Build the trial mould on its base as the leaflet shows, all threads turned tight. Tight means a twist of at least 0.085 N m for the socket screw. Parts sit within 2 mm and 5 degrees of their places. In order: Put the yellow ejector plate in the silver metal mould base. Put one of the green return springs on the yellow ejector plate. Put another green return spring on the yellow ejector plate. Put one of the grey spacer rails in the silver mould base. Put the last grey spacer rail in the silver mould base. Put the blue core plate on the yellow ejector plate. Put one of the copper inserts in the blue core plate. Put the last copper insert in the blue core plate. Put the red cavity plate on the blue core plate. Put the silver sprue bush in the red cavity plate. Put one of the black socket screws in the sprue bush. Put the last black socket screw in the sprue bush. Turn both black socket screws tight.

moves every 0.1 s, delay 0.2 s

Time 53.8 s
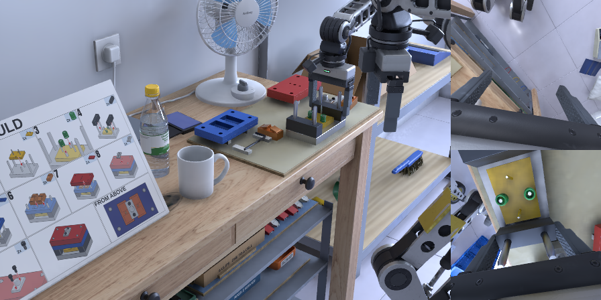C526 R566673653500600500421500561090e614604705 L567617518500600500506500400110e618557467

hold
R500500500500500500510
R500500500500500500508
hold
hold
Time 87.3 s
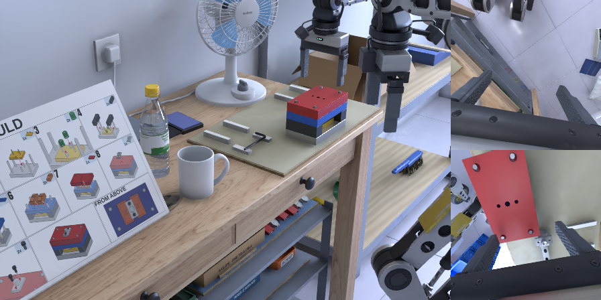C526 R562653660500600500421500561066e620603706 L567617518500600500506500400110e618558467

R508531529
R504529516
R502522506
R500512501
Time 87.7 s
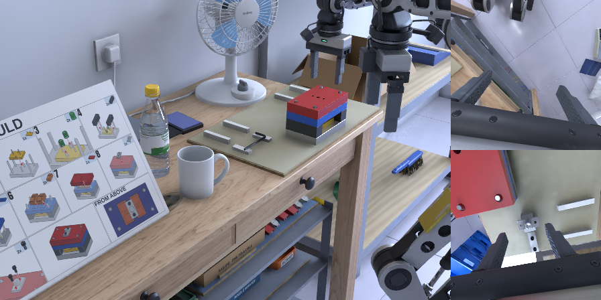C526 R566664676500600500421500561064e631604707 L567617518500600500506500400110e618558467

hold
hold
hold
hold
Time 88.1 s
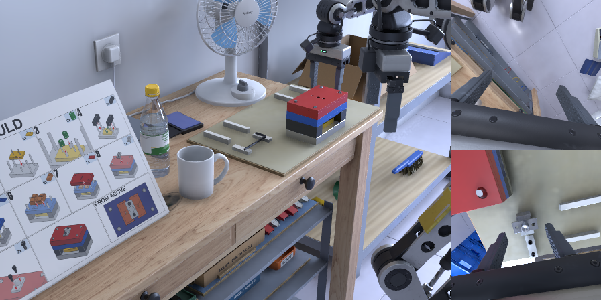C526 R566668676500600500421500561064e631604707 L567617518500600500506500400110e618557467

R500508499
R501515499
R501517500
R500515500
R500510500
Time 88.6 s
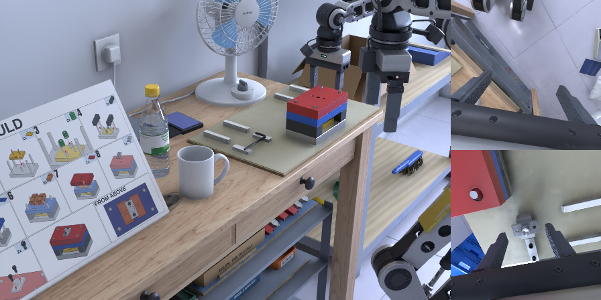C526 R567673676500600500421500561064e630604707 L567617518500600500506500400110e618557467

hold
R500501500
R500500500500500500460
R500500500500500500460
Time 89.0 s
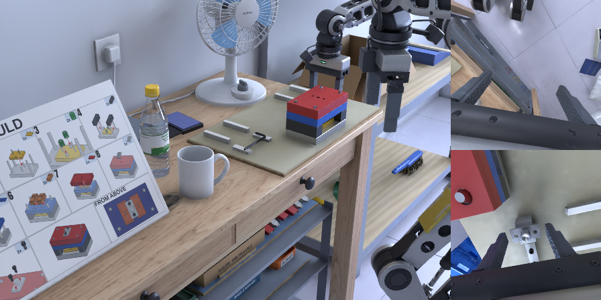C526 R567675676500600500421500561064e630604707 L567617518500600500506500400110e618557467

R500500500500500500460
R500500500500500500490
R500500500500500500490
R500500500500500500490
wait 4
R501490500
R501478499
